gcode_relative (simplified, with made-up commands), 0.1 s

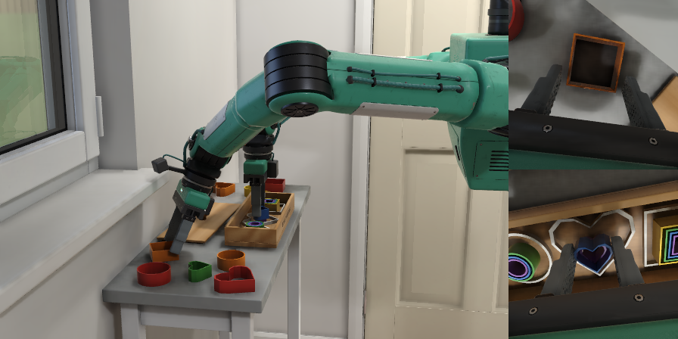R 572 1 45, 0 0 -100, 1 -100 0, 39. L 710 216 31, 36 18 -91, 45 -89 0, 66. Base. Camera 296 1447 484, 19 -96 -23, -98 -19 -1

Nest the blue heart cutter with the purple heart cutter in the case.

T1 G91 G1 X0.1 Y0.6 Z-2.2 A0.0 B0.0 C0.0 S30.5
T2 G91 G1 X0.5 Y1.1 Z-2.3
